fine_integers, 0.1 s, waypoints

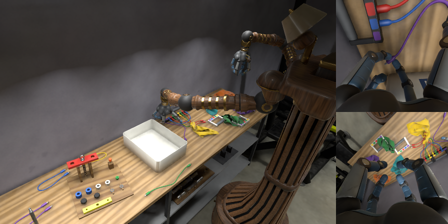R 507 -212 486, 1 0 -100, 99 14 1, 44, tips 0 -32 178, 31 0 179, 0 31 178, -32 0 179. L 835 272 50, 1 -1 -100, -77 -64 0, 163, tips 0 148 155, 15 0 177, 0 -34 132, -14 0 178. Base. Camera -288 1387 1170, 58 -60 -54, -69 -72 5
50663,-21245,48632,20595,23666,49,4350,0,-3173,17847,3146,-8,17861,24,3138,17850,-3169,-5,17873,83477,27225,4959,28451,-13251,209,16300,0,14837,15474,1501,23,17738,7,-3424,13234,-1366,13,17757,0,0,0

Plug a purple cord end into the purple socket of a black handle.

50692,-21305,48609,20726,23482,-20,4362,0,-3181,17847,3129,-8,17885,24,3148,17846,-3178,-5,17869,84269,25022,5485,29550,-10354,946,16220,0,14803,15503,540,11,17225,7,-3433,13226,-396,25,17237,-37,-25,-4
